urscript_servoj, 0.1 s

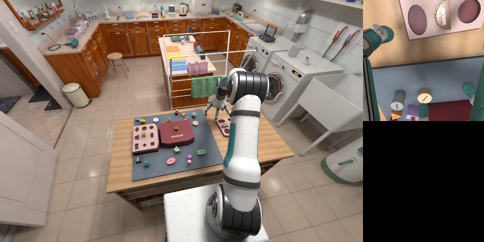R joints 19 45 81 -1 54 -138, 652 -206 122, -1 -1 -100, -48 87 0, 129, tips 0 -73 146, 113 -36 129, 43 59 147, -43 59 147, -110 -36 132. Torso joints 756. Base. Camera 19 171 839, 64 -12 -76, -19 -98 0
servoj([0.3329, 0.7894, 1.4195, -0.0106, 0.9367, -2.4032])
rq_move(47)
set_thumb([0.000, -0.073, 0.146])
set_index([0.113, -0.036, 0.129])
set_middle([0.043, 0.059, 0.147])
set_ring([-0.043, 0.059, 0.147])
set_little([-0.110, -0.036, 0.132])
set_torso([0.756])
set_base([0.000, 0.000, 0.0000])

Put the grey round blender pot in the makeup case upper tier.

servoj([0.2466, 0.8070, 1.3432, 0.0004, 0.9923, -2.4191])
rq_move(74)
set_thumb([0.000, -0.067, 0.146])
set_index([0.112, -0.036, 0.129])
set_middle([0.036, 0.049, 0.147])
set_ring([-0.036, 0.049, 0.147])
set_little([-0.113, -0.037, 0.129])
set_base([0.000, 0.000, 0.0004])
